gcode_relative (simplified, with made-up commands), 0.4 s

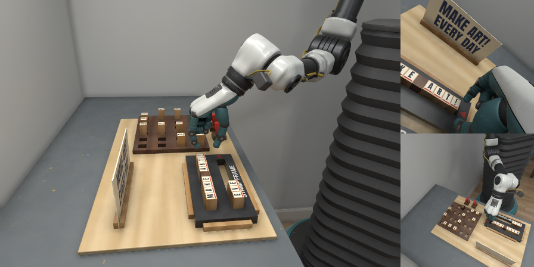R 512 -342 82, 0 1 -100, 71 -71 -1, 16, tips 15 25 124, 15 69 126, 7 43 74, -10 40 66, -21 39 60. Base. Camera 968 -14 387, -71 -54 -45, -62 79 3

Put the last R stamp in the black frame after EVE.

G91 G1 X-38.4 Y-74.4 Z0.4 A-0.2 B0.0 C0.0 S16.3
